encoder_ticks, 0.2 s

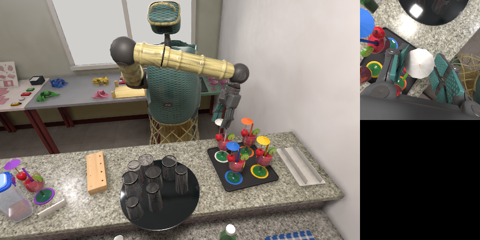R joints 129 -8 82 96 -63 -91 151, 501 301 1358, 23 -25 -94, -80 -60 -4, 53. Torso joints 808. Base. Camera 1267 190 1954, -79 -8 -61, -9 100 -2
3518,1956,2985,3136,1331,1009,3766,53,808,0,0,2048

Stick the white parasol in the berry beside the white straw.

3506,1955,2980,3146,1320,1016,3776,43,808,0,0,2048
